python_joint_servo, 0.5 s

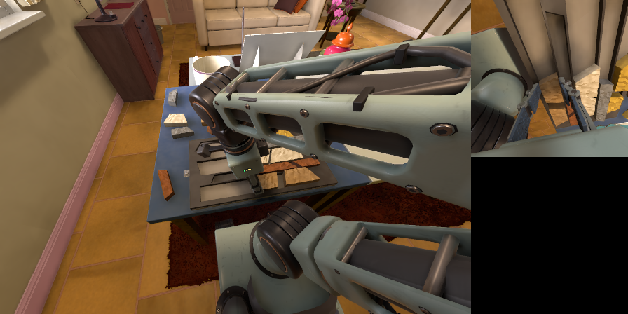R joints -27 -28 5 143 -12 74 125, 189 28 849, 0 -28 -96, 100 0 0, 46. Torso joints 125. Base. Camera -8 122 1252, 58 -10 -81, -18 -98 0
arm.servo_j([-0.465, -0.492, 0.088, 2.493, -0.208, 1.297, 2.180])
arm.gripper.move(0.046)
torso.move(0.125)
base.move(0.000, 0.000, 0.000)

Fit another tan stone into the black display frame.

arm.servo_j([-0.462, -0.491, 0.089, 2.493, -0.207, 1.296, 2.186])
arm.gripper.move(0.061)
